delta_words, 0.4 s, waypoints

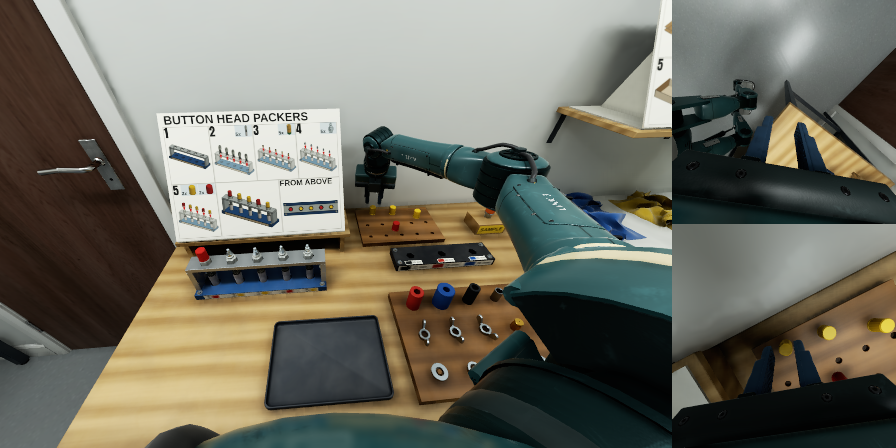R 118 422 646, 6 96 26, 99 -2 -16, 26. L -436 252 7, -1 100 0, -50 0 86, 29. Base. Head -30 39. Camera 490, 0 63 78, 100 0 0

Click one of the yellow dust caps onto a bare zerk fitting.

R left 1 down 30 near 3 B500500500
